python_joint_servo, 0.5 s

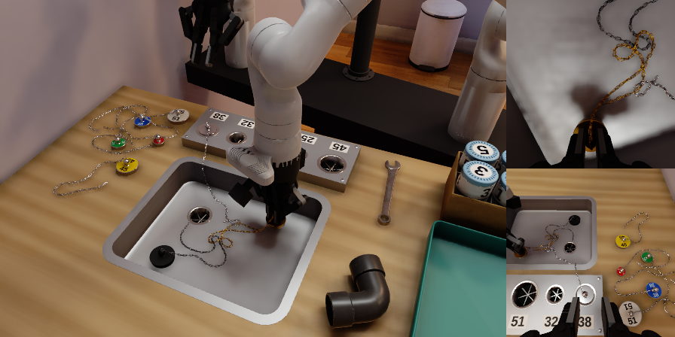R joints 24 2 -15 129 45 23 -66, 428 -147 239, 56 10 -82, 17 -99 0, 23. L joints 17 48 -14 83 14 51 -23, 557 99 53, 0 0 -100, -21 -98 0, 10. Camera 1000 360 632, -60 -42 -68, -56 83 -2
right.servo_j([0.411, 0.035, -0.257, 2.258, 0.777, 0.407, -1.148])
right.gripper.move(0.023)
left.servo_j([0.293, 0.844, -0.251, 1.446, 0.244, 0.883, -0.405])
left.gripper.move(0.010)

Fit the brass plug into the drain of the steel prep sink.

left.servo_j([0.288, 0.804, -0.260, 1.422, 0.231, 0.947, -0.395])
left.gripper.move(0.000)
